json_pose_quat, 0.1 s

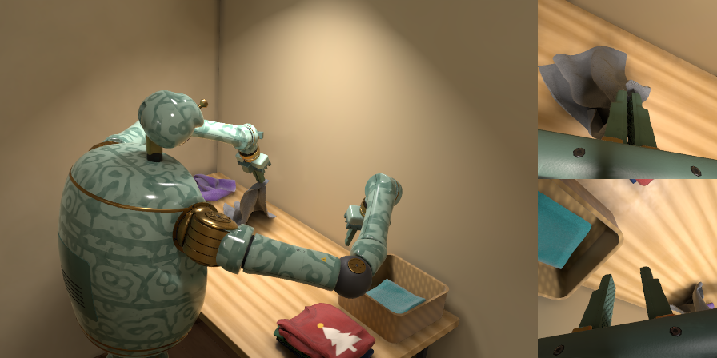R 542 -258 236, 7 37 -92, -82 54 16, 30. L 628 257 204, 47 11 -87, 22 -98 0, 4. Base. Camera -548 -1109 1041, 60 68 -42, 76 -64 6
{"right": {"position": [0.542, -0.258, 0.236], "rotation": [0.121, -0.453, 0.870, 0.152], "gripper": 0.030}, "left": {"position": [0.628, 0.257, 0.204], "rotation": [0.028, -0.963, -0.105, -0.248], "gripper": 0.004}, "base": [0.000, 0.000, 0.000]}

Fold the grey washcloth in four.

{"right": {"position": [0.535, -0.245, 0.240], "rotation": [0.144, -0.485, 0.842, 0.184]}, "left": {"position": [0.617, 0.242, 0.237], "rotation": [0.018, -0.964, -0.061, -0.260], "gripper": 0.000}}
